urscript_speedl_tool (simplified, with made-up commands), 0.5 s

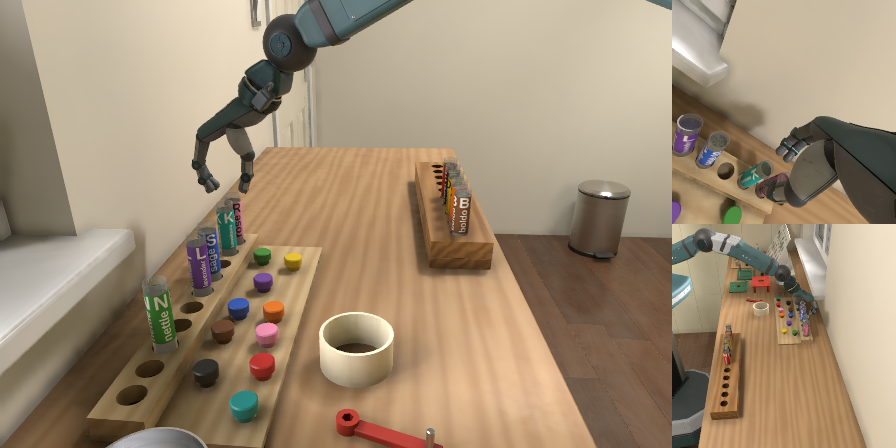R -175 245 751, 1 100 0, -96 1 29, 38, tips 15 20 124, 24 73 125, 7 74 125. Base. Camera 394, -1 39 92, 100 1 0

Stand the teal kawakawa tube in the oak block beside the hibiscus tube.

speedl(in_tool([0.009, 0.008, 0.007, 0.00, -0.01, -0.01]), a=5)
rq_move(153)
set_thumb([0.000, 0.000, 0.000])
set_index([0.000, 0.000, 0.000])
set_middle([0.000, 0.000, 0.000])
set_base([0.000, 0.000, 0.000])
